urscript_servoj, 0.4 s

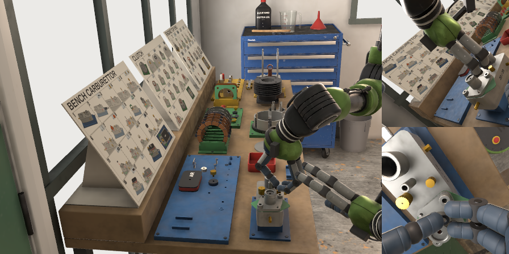R joints -44 4 98 -43 -95 -101, 433 8 95, 4 -3 -100, -76 65 -5, 2, tips 0 -10 129, 12 8 130, -12 9 131. L joints 31 -19 101 59 -108 -63, 380 137 163, 56 -83 6, -51 -40 -76, 126, tips 0 75 145, 12 -74 147, -12 -74 147. Torso joints 776. Base. Camera 622 869 608, 1 -93 -37, -100 1 -6
servoj([-0.7713, 0.0619, 1.7073, -0.7490, -1.6552, -1.7675]) # right
rq_move(252) # right
set_thumb([0.000, -0.010, 0.129]) # right
set_index([0.012, 0.008, 0.130]) # right
set_middle([-0.012, 0.009, 0.131]) # right
servoj([0.5468, -0.3341, 1.7641, 1.0239, -1.8858, -1.1058]) # left
rq_move(0) # left
set_thumb([0.000, 0.075, 0.145]) # left
set_index([0.012, -0.074, 0.147]) # left
set_middle([-0.012, -0.074, 0.147]) # left
set_torso([0.776])
set_base([0.000, 0.000, 0.0000])

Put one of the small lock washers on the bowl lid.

servoj([-0.7742, 0.0267, 1.6874, -0.7539, -1.6140, -1.7258]) # right
rq_move(255) # right
set_thumb([0.000, -0.009, 0.129]) # right
set_middle([-0.012, 0.007, 0.130]) # right
servoj([0.5465, -0.3329, 1.7627, 1.0241, -1.8859, -1.1050]) # left
set_base([0.000, 0.000, -0.0001])
